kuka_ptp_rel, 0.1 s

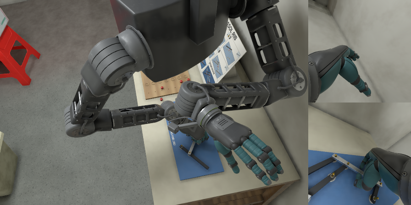R joints -23 35 -64 116 -41 -49 58, 141 -27 17, 4 2 -100, 87 49 5, 9, tips 18 30 107, 18 63 108, 6 43 71, -10 41 63. L joints 53 -6 -80 111 -43 -104 65, 446 -154 505, 84 0 -55, -55 0 -84, 96, tips 15 12 123, 21 -106 124, 4 -106 125, -13 -107 122. Torso joints 535. Base. Camera 507 -376 1048, -52 25 -82, 56 82 -11

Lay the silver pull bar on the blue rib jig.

R: PTP_REL {A1 -0.16, A2 0.27, A3 -0.02, A4 1.12, A5 0.32, A6 -0.68, A7 -0.60}
